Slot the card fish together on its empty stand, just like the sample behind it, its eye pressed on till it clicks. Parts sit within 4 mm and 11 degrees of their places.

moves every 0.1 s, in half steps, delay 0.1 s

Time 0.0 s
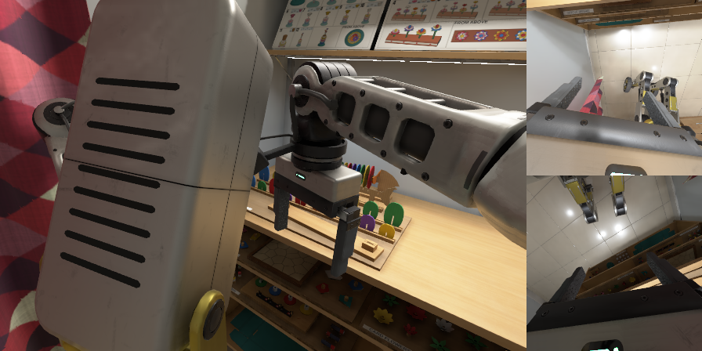C523 R517564332500600500443500582110e546522268 L465576420500600500557500418110e408533377

hold
L501500490
L504500476
L507500447
L512500418e473510485
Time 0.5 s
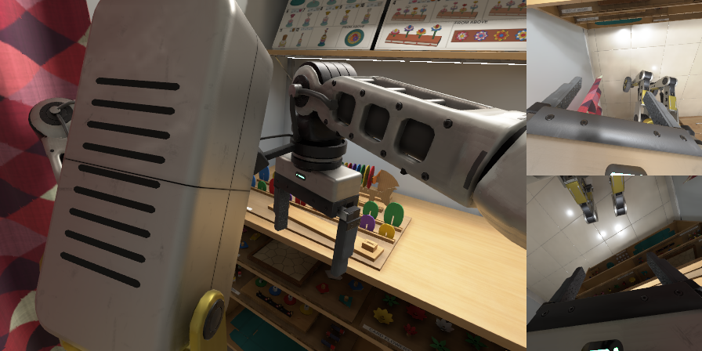C523 R517564333500600500443500582110e546522268 L466576417500600500557500418110e407533376

L514498399e472510483
L516500394e477510486
L517500390e483504486
L517500390e490504492
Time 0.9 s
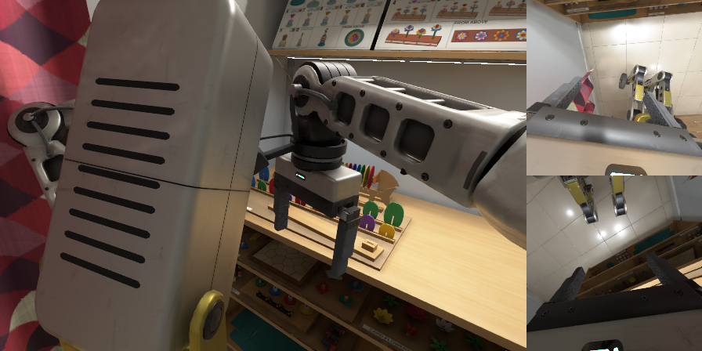C523 R517564332500600500443500582110e545522268 L468576398500600501557501418110e402534372

L515500389e497500497
L515500389e504500506
L517500390e513494506
L517500394e520486502
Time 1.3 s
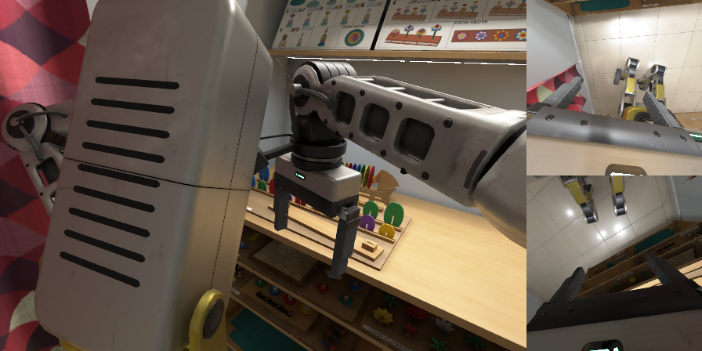C523 R517564332500600500443500582110e546522268 L472576374500600501557501418110e401534371

L513500414e522486505
L508500442e520492511
L506500468e513496511
hold
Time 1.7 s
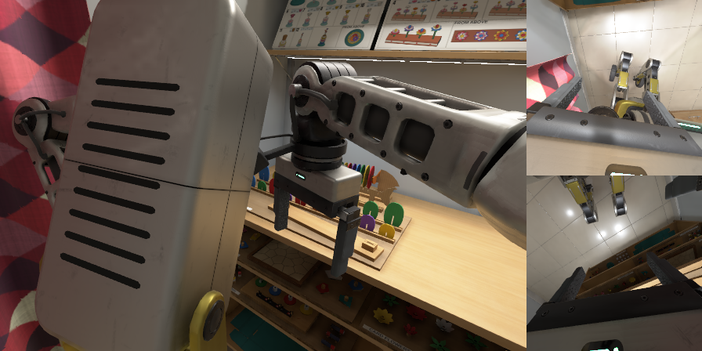C523 R517564332500600500443500582110e545522268 L474576356500600501557501418110e405531372

hold
hold
R500498500 L500496500
R500488500e500488500 L500488500e500490500
